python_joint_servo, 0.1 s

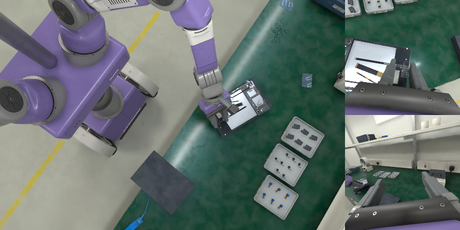R joints 39 20 -10 121 94 72 21, 464 -340 295, 86 50 -9, 50 -86 4, 94. L joints 2 44 -11 111 130 11 14, 546 171 76, 52 -24 -82, -42 -91 0, 34. Torso joints 249. Camera 470 -9 932, -9 12 -99, 82 57 0
right.servo_j([0.687, 0.350, -0.169, 2.110, 1.635, 1.258, 0.368])
right.gripper.move(0.094)
left.servo_j([0.032, 0.773, -0.186, 1.944, 2.273, 0.192, 0.237])
left.gripper.move(0.034)
torso.move(0.249)

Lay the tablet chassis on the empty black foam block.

left.servo_j([0.105, 0.800, -0.160, 1.890, 2.226, 0.182, 0.251])
left.gripper.move(0.000)
